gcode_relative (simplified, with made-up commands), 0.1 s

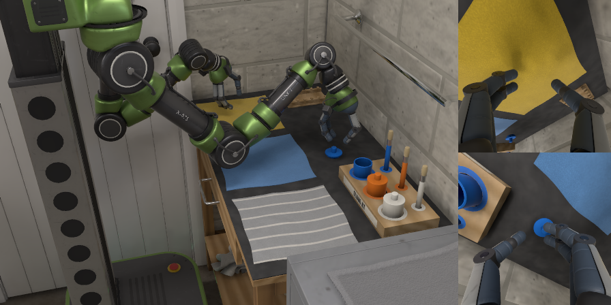R 645 -131 878, 0 0 -100, -66 75 0, 28, tips 0 -23 145, 12 22 147, -12 22 147. L 428 252 851, 34 0 -94, 72 64 26, 54, tips 0 36 146, 12 -35 146, -12 -35 146. Base. Camera 90 -1339 1649, 17 83 -53, 97 -22 -5

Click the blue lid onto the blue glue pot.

T1 G91 G1 X0.8 Y4.6 Z-9.4 A0.0 B0.0 C0.0 S28.3
